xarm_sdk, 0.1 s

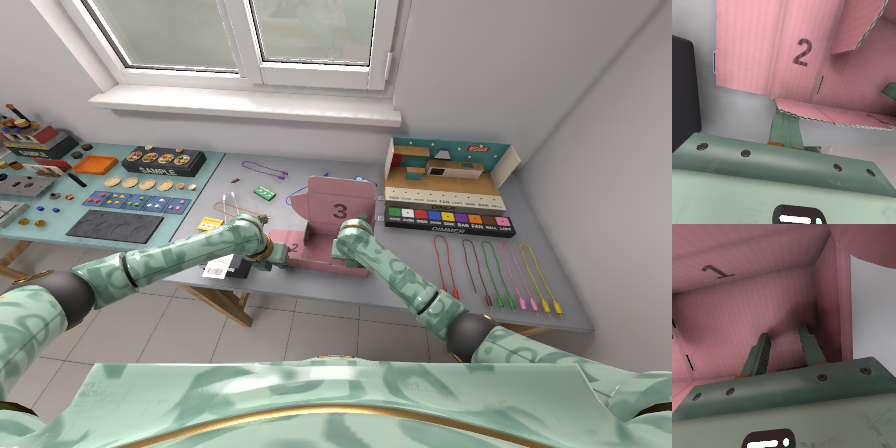R 433 -49 17, 26 -3 -97, -11 -99 0, 40. L 403 164 32, 11 -21 -97, -16 -97 19, 0. Base. Head 0 54. Camera 109 0 654, 58 0 -81, 0 -100 0
right.set_servo_cartesian([433.2, -48.6, 16.8, 179.8, -15.1, -6.0])
right.set_gripper_position(307)
left.set_servo_cartesian([403.4, 163.6, 32.2, 168.8, -7.9, -7.5])
left.set_gripper_position(0)
base.move(0.0, 0.0, 0.0)
head.move(0.1, 54.4)

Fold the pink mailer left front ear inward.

right.set_servo_cartesian([433.5, -48.9, 7.5, 179.7, -15.0, -6.0])
right.set_gripper_position(309)
left.set_servo_cartesian([437.5, 153.9, 30.5, 168.8, -5.9, -7.8])
head.move(0.2, 54.4)
